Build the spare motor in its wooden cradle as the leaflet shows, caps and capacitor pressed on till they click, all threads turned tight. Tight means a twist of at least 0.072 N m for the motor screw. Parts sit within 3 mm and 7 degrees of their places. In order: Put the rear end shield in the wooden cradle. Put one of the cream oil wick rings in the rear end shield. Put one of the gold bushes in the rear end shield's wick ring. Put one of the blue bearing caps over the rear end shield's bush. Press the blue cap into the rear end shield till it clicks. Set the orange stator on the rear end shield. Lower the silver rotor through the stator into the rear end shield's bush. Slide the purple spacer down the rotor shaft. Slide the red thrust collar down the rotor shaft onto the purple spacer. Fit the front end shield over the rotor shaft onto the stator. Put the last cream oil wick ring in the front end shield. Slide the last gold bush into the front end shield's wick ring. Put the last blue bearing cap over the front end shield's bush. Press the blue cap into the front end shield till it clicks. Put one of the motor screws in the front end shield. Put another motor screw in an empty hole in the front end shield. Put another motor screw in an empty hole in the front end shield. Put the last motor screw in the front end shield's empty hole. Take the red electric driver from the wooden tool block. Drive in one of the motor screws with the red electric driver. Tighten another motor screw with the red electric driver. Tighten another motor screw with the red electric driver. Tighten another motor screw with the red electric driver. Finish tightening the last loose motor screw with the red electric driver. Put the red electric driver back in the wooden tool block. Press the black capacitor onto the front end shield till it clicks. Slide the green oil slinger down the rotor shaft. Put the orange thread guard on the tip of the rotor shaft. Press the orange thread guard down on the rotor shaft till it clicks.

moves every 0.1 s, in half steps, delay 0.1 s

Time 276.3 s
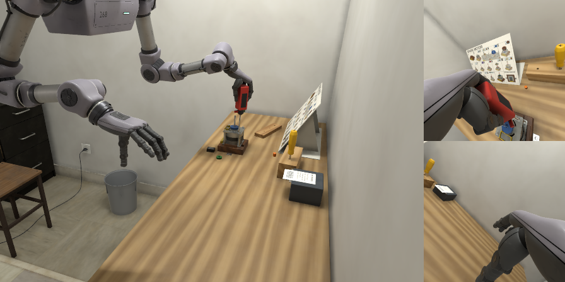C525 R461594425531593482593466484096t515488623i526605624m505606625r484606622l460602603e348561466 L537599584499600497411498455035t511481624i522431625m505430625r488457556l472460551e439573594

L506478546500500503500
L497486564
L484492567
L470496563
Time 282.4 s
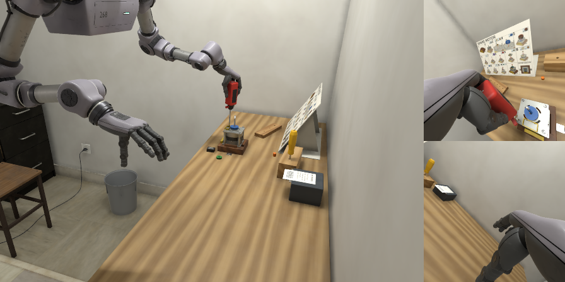C525 R461594425531593482593466484096t515488623i526605624m505606625r484606622l460602603e348561466 L526601606501600497413499450034t520482624i522432625m505434624r488457556l472460551e430550632

L500492500500478500500
L502492499500472500500
L500492500500466500500t508438464m500528484
L500492500500464500500
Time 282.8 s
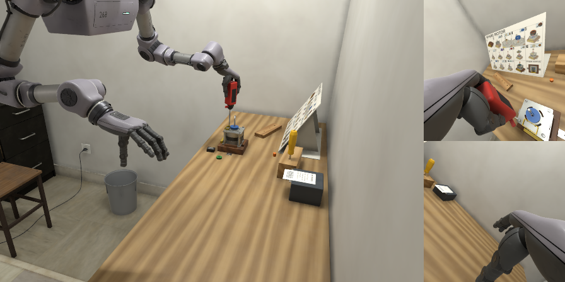C525 R461594425531593482593466484096t515488623i526605624m505606625r484606622l460602603e348561466 L526601606502600497423499436035t514482624i522432625m505432625r488457556l472460551e430556626

L498498501500462500500
L499500498500464500500
L500500500500476500500
Lt511438464
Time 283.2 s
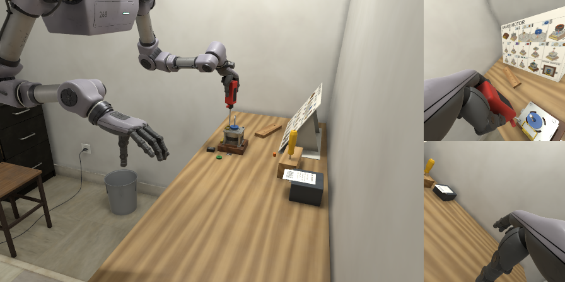C525 R461594425531593482593466484096t515488623i526605624m505606625r484606622l460602603e348561466 L526600606502600497442499419035t515482624i522432625m505432625r488457556l472460551e433564616

hold
L500498500
L500496500
L500488500500506500500
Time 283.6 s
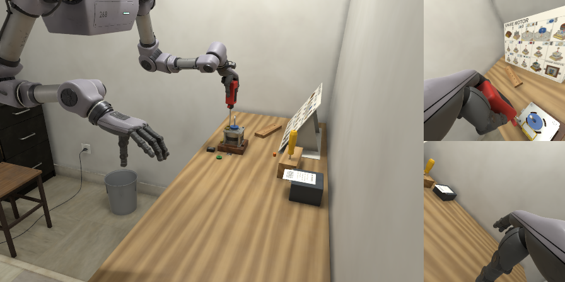C525 R461594425531593482593466484096t515488623i526605624m505606625r484606622l460602603e348561466 L526600606502600498443499418035t519482624i522432625m505433624r488457556l472460551e433565614

L503480500500512500500
L514480495500520500500
L526488490500528500500
L535492488500536500500
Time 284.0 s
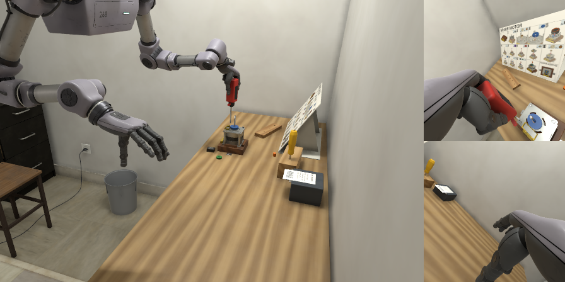C525 R461594425531593482593466484096t515488623i526605624m505606625r484606622l460602603e348561466 L528597606502600498435500424035t519482624i522432625m505433624r488457556l472460551e434563617

L536496487500538500500t508438464
L536496487499536498500
L535498485499534498500
L535500488500528500500
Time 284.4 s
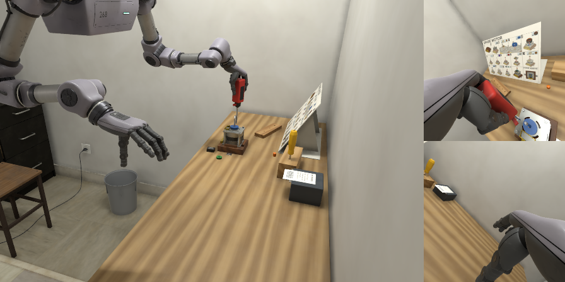C525 R461594425531593482593466484096t515488623i526605624m505606625r484606622l460602603e348561466 L536597603501600497416500446034t524482624i522432625m505435624r488457556l472460551e438560621

L535500488500520500500
L532500488
L526500490500504500500
L516502494
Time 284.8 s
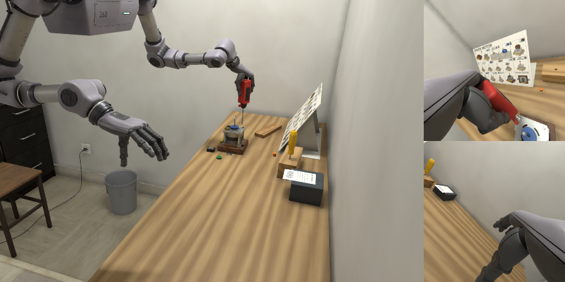C525 R461594425531593482593466484096t515488623i526605624m505606625r484606622l460602603e348561466 L542597600501600497411499454034t524482624i522432625m505435624r488457556l472460551e443562617

hold
hold
hold
L500496500499500498500
hold
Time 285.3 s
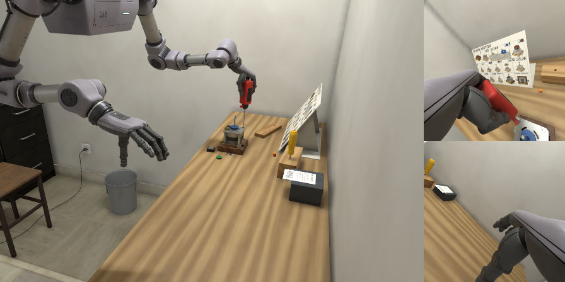C525 R461594425531593482593466484096t515488623i526605624m505606625r484606622l460602603e348561466 L543598600501600497411499454034t524482624i522432625m505435624r488457556l472460551e443563616

hold
L501500504
L501502510t502438465
L499502511
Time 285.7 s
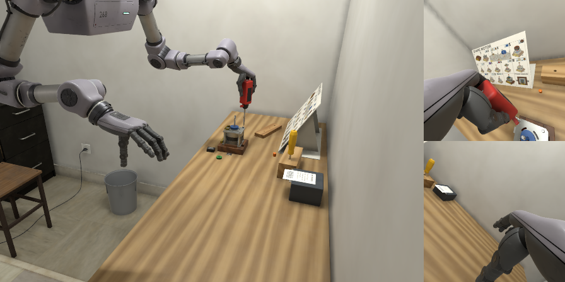C525 R461594425531593482593466484096t515488623i526605624m505606625r484606622l460602603e348561466 L543598600501600497411500454034t524482624i522432625m505435624r488457556l472460551e443562617

L499504508498500501500
L501504504
L503504503
L500504500
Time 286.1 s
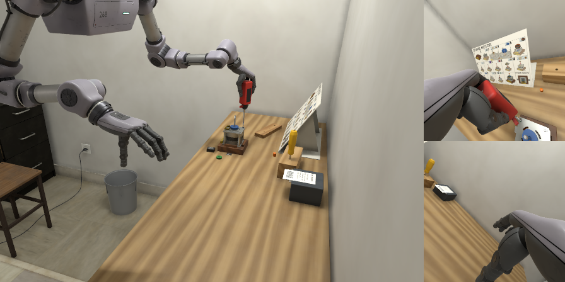C525 R461594425531593482593466484096t515488623i526605624m505606625r484606622l460602603e348561466 L543599602501600496411499454034t523482624i522432625m505435624r488457556l472460551e443561619

L500504500
L500506500
L500508500
L500512500
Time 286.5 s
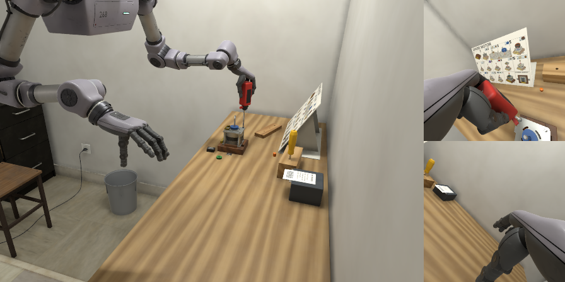C525 R461594425531593482593466484096t515488623i526605624m505606625r484606622l460602603e348561466 L543600602501600496411499454034t523482624i522432625m505435624r488457556l472460551e442561618

L498516501
L497522500
L496524501
L493524501t502438464m500525486
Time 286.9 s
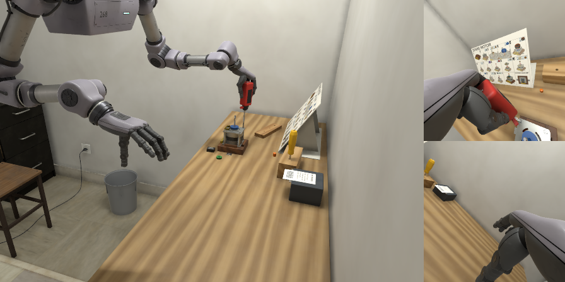C525 R461594425531593482593466484096t515488623i526605624m505606625r484606622l460602603e348561466 L544600602501600496411499454034t523482624i522432625m505435624r488457556l472460551e443562618

hold
hold
hold
hold
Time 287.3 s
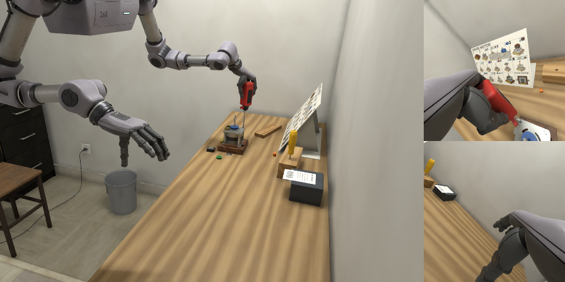C525 R461594425531593482593466484096t515488623i526605624m505606625r484606622l460602603e348561466 L544600602501600495411499454034t522482624i522432625m505435624r488457556l472460551e443562618

hold
hold
hold
hold
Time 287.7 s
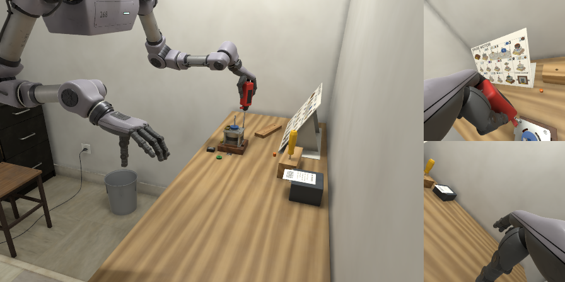C525 R461594425531593482593466484096t515488623i526605624m505606625r484606622l460602603e348561466 L544601602501600496411499454034t521482623i522432625m505434624r488457556l472460551e443562618

L493522501
hold
hold
hold
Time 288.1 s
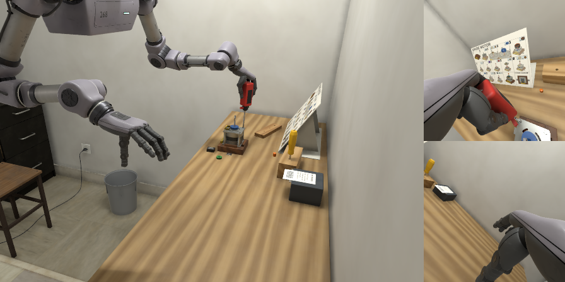C525 R461594425531593482593466484096t515488623i526605624m505606625r484606622l460602603e348561466 L544601602501600496411499454034t521482623i522432625m505434624r488457556l472460551e443562617

hold
hold
hold
hold
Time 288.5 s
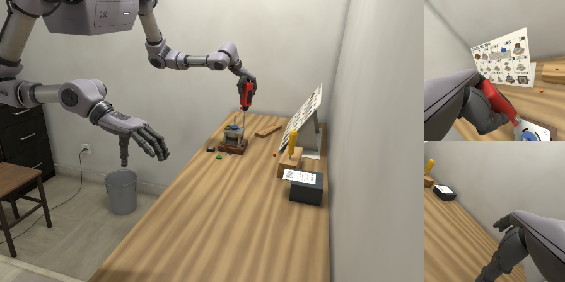C525 R461594425531593482593466484096t515488623i526605624m505606625r484606622l460602603e348561466 L544601602501600496411499454034t520482623i522432625m505434624r488457556l472460551e443562617

hold
hold
hold
hold
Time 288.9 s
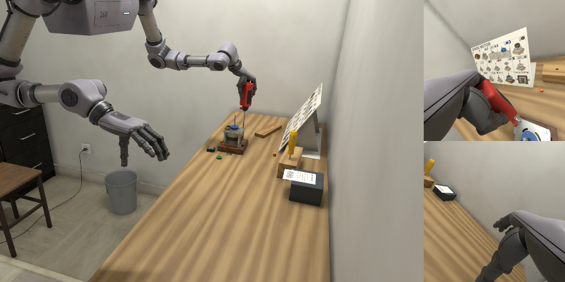C525 R461594425531593482593466484096t515488623i526605624m505606625r484606622l460602603e348561466 L544601602501600496411499454034t520482623i522432625m505434624r488457556l472460551e443562617

hold
hold
hold
hold
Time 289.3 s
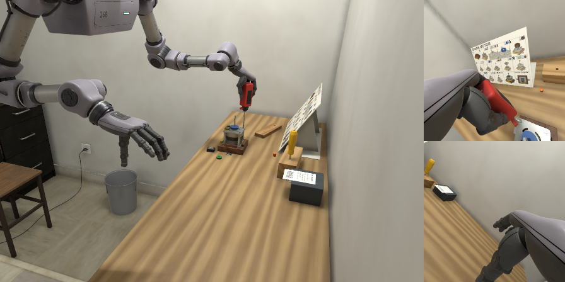C525 R461594425531593482593466484096t515488623i526605624m505606625r484606622l460602603e348561466 L544601602501600496411499454034t521482623i522432625m505434624r488457556l472460551e443562617

hold
hold
Lt498438465m500523488
L494508500500500500500
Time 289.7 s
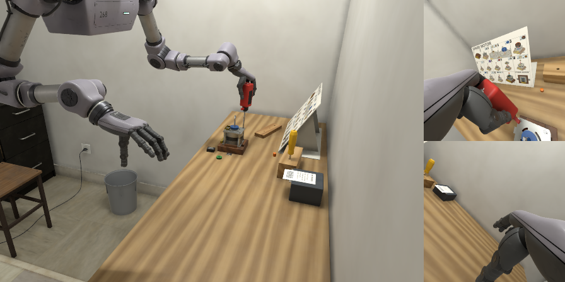C525 R461594425531593482593466484096t515488623i526605624m505606625r484606622l460602603e348561466 L543602602501600496412499453033t528482623i522432625m505437623r488457556l472460551e442563617

L494502500500498500500
L494498500501494502500
L496494501501488502500
L497492500500480500500t495438465
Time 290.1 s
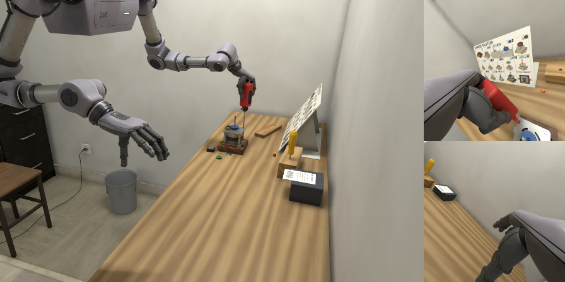C525 R461594425531593482593466484096t515488623i526605624m505606625r484606622l460602603e348561466 L543601602501600496415499448033t526482623i522431625m505436624r488457556l472460551e443564614

L497492500500472500500
L499492498500468500500
L499494498500466500500m500526485
L497494500500464500500
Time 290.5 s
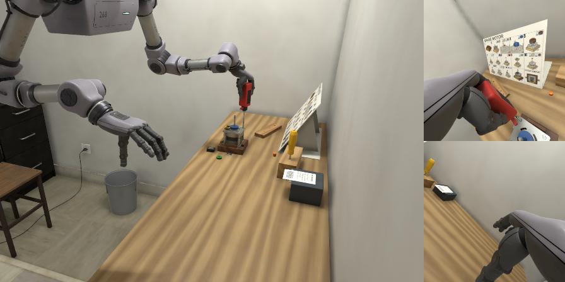C525 R461594425531593482593466484096t515488623i526605624m505606625r484606622l460602603e348561466 L542601602502600497426499433035t518482623i522431625m505433625r488457556l472460551e444567608

L497494500498466501500
L500494500498480501500t510440466m500530483
L500496500
Lt517440467i498529487m500532483
